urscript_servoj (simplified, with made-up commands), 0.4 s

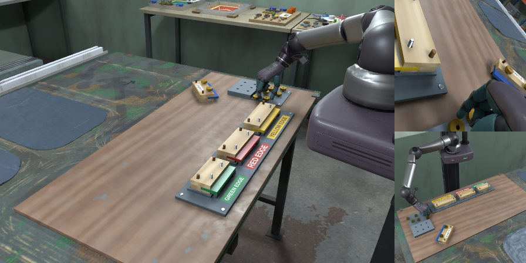R joints 73 93 63 51 -34 66 -96, 513 -362 21, 0 0 -100, 56 83 0, 18, tips 14 24 124, 15 70 125, 6 43 75, -10 40 66, -22 39 59. Torso joints 778. Base. Camera -96 808 602, 55 -67 -50, -77 -64 1
servoj([1.2689, 1.6210, 1.0999, 0.8973, -0.5940, 1.1493, -1.6806])
rq_move(207)
set_thumb([0.014, 0.024, 0.124])
set_index([0.015, 0.070, 0.125])
set_middle([0.006, 0.043, 0.075])
set_ring([-0.010, 0.040, 0.066])
set_little([-0.022, 0.039, 0.059])
set_torso([0.778])
set_base([0.000, 0.000, 0.0000])

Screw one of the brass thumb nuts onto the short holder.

rq_move(235)
set_thumb([0.015, 0.030, 0.124])
set_index([0.015, 0.061, 0.125])
set_little([-0.021, 0.039, 0.059])
set_base([0.000, 0.000, 0.0001])
